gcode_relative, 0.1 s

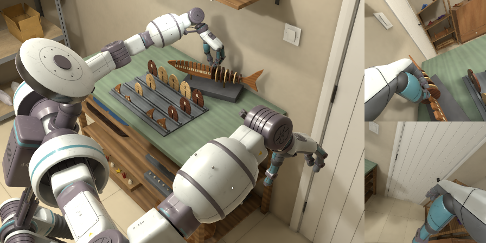R 616 -560 516, 0 0 -100, 100 0 0, 119, tips 21 -14 152, 30 130 154, 6 130 155. L 922 466 179, 2 -4 -100, -56 83 -4, 0, tips 21 -48 154, 29 -69 154, 5 -67 155. Base. Camera 57 -1144 1360, 29 70 -65, 91 -41 -3

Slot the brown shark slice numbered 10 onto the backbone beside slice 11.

T2 G91 G1 X0.1 Y0.0 Z-1.1 A0.0 B0.0 C0.0 S0.0
T2 M100 (thumb) -0.3 5.0 2.0
T2 M100 (index) 0.3 -2.4 1.0
T2 M100 (middle) -0.1 -1.5 0.4
